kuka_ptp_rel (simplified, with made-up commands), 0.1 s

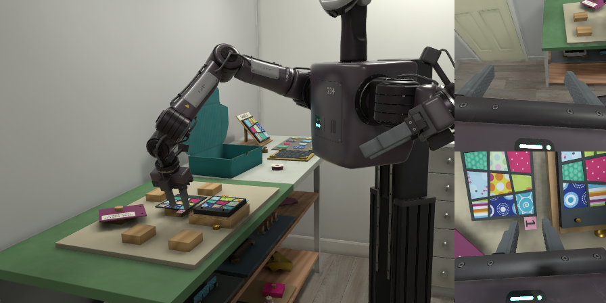R joints 113 3 -144 72 -69 42 99, 528 -169 67, -23 -26 -94, -75 66 0, 36. L joints 94 136 -67 114 -61 49 -130, 319 501 332, 76 -42 -49, -58 -78 -23, 110. Torso joints 718. Base. Camera 738 1137 491, -26 -94 -20, -96 28 -5

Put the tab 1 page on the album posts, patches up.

R: PTP_REL {A1 -0.12, A2 -0.11, A3 -0.04, A4 -0.18, A5 0.01, A6 0.04, A7 -0.03}
L: PTP_REL {A1 -0.02, A2 -0.05, A3 -0.03, A4 -0.05, A5 0.02, A6 -0.02, A7 0.00}
